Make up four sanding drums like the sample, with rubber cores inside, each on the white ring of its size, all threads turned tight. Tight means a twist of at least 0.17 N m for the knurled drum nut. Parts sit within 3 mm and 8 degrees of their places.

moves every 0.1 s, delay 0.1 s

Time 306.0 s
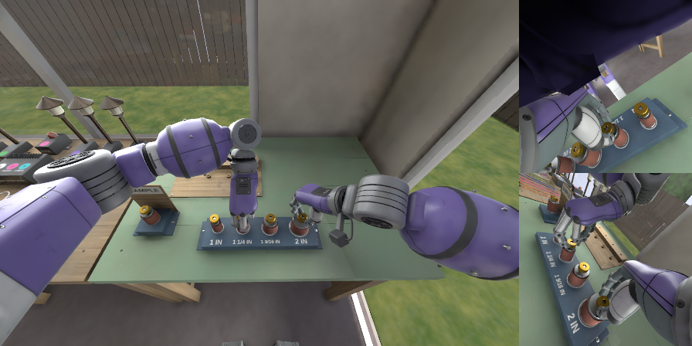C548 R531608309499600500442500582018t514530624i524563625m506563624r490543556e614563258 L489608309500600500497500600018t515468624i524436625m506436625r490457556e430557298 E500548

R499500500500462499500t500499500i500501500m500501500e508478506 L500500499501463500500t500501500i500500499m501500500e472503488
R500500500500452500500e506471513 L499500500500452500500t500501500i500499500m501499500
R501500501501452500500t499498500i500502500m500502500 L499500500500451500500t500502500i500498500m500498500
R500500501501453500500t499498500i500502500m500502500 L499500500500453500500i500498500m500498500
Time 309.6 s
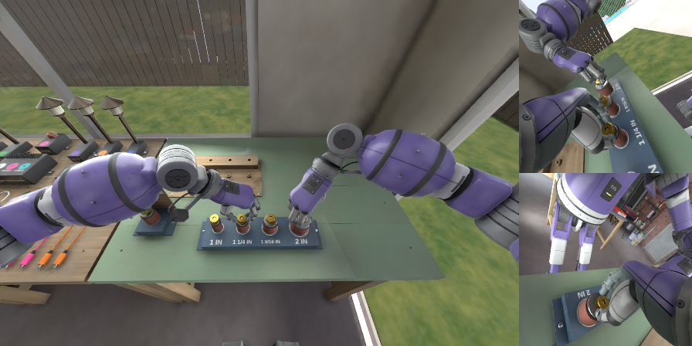C548 R531607309498600501434500425025t515527624i524567625m506567625r490540562e599557282 L489608309499600499403499475023t516472623i523435625m506434625r490458556e399563274 E500548

R500500500500453499500e470488526 L500499501501453500500t500488497i500505499m500507498r500501505
R501500500500489499500t500501500i500501500m500501500 L500499501501489500500t502478494i499510498m499510496r500499498
R501500500500531499500t500507498i499499499m500499499r500500499e520495488 L500500500501531500500t502479493i499510497m499511495r500500497
R501501499499550499500t501514496i499495498m500495498r500500497 L500500500500550500500t502479493i498511496m500512495r500500497e492479508
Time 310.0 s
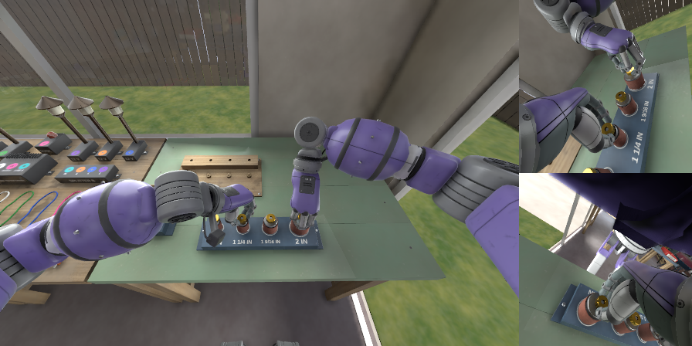C548 R531607309499600501474500403021t515529624i524565625m506565625r490541566e593554289 L489608309499600500424499434017t516469623i524437625m506437625r490460563e399567271 E500548

R501500499499554500500t502517495i499493498m500493498e535505468 L500500501500554500500t501481494m500511496r500500497
R500500499499555500500t503519494i499491498m499492497r500500497 L500500501500555500500t501482494i499510497
R500500499500556500500t504521493i499490498m499492497r500500497 L500500500500556500500t501483495i499509498m500509497r500499497
R500500499500557501500t504519493i499491497m500493497 L500500500499557499500t500484495i499508498m500508497r500499497
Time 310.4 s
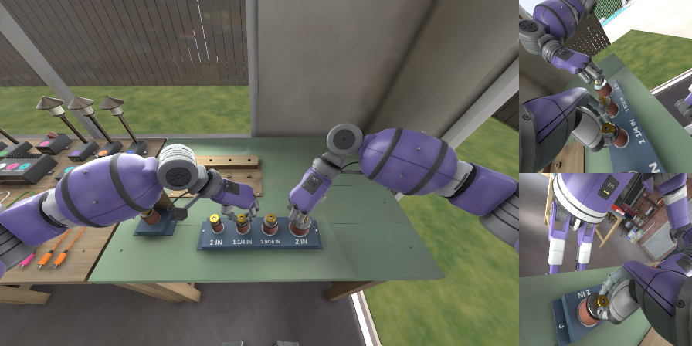C548 R531608310500600500413501452016t514532624i524564625m506562624r490541562e607555275 L489608309499600500400499508017t516469624i524437625m506438625r490460560e403562279 E500548

R500500499500556501500i498490497m500493498r500500497 L500500500499556500500t500487496i499507498m500507497
R500500499500553501500t504517495i498491497m500494498 L500500500500553500500t500489497i499506498m500506498r500499498
R499500498500550501500t504515495i498491498r500501497e511510472 L500500500500551500500t499490497i499505498m500505498r500499499
R498500498500550501500t504515496m500495498r500501497e501528474 L500500499500552501500t499492498i499504499r500499499
